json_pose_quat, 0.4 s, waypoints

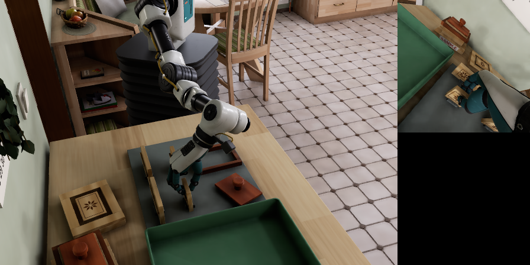R 371 -713 911, 0 0 -100, -74 -67 0, 8, tips 17 40 122, 22 63 124, 4 62 122, -10 40 66, -21 39 59. Base. Camera 769 -1490 1679, -34 75 -56, 92 38 -5
{"arm": {"position": [0.371, -0.713, 0.911], "rotation": [0.000, -0.914, 0.406, -0.001], "gripper": 0.008, "thumb": [0.017, 0.040, 0.122], "index": [0.022, 0.063, 0.124], "middle": [0.004, 0.062, 0.122], "ring": [-0.010, 0.040, 0.066], "little": [-0.021, 0.039, 0.059]}, "base": [0.000, 0.000, 0.000]}

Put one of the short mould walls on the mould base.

{"arm": {"position": [0.373, -0.712, 0.928], "rotation": [0.000, -0.912, 0.409, 0.002], "gripper": 0.000, "thumb": [0.017, 0.050, 0.118], "index": [0.022, 0.058, 0.122], "middle": [0.004, 0.059, 0.121], "little": [-0.021, 0.039, 0.060]}, "base": [0.000, 0.000, 0.001]}
